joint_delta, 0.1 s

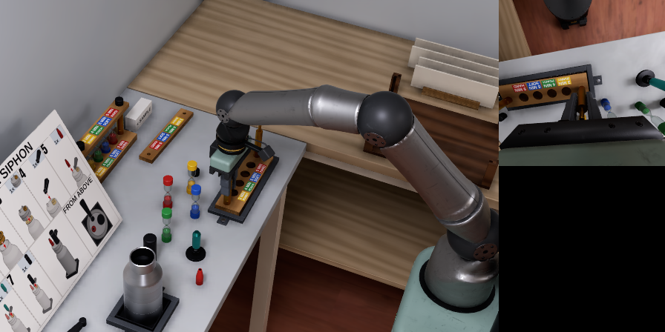R joints -31 36 -41 94 26 60 166, 579 16 69, 0 0 -100, 8 100 0, 17. Torso joints 482. Camera 126 1301 1354, 23 -71 -67, -93 -37 8

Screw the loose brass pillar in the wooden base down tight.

R498500497502502498512484
